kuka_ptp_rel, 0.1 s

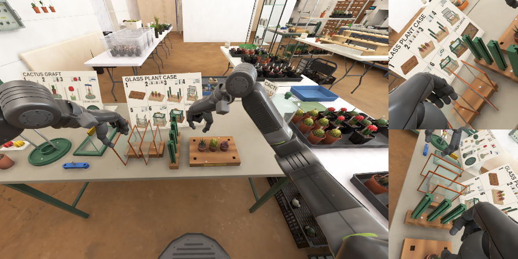R joints 67 19 -38 103 69 -97 -2, 463 -22 203, 0 0 -100, 41 91 0, 15, tips 16 25 123, 16 67 124, 6 43 72, -10 41 65, -21 40 58. L joints 92 75 -72 127 79 -73 35, 419 263 201, 0 0 -100, -94 33 0, 48, tips 15 -15 124, 21 -78 126, 4 -78 126, -12 -78 122, -28 -81 109. Torso joints 263. Base. Head -1 40. Camera 110 1 537, 72 -1 -69, -1 -100 0

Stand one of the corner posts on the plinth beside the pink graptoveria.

R: PTP_REL {A1 0.52, A2 -2.03, A3 -0.95, A4 -1.64, A5 1.22, A6 0.28, A7 -2.75}
R: GRIP(23.4)
L: PTP_REL {A1 0.02, A2 -0.03, A3 0.01, A4 0.04, A5 -0.02, A6 -0.04, A7 0.06}
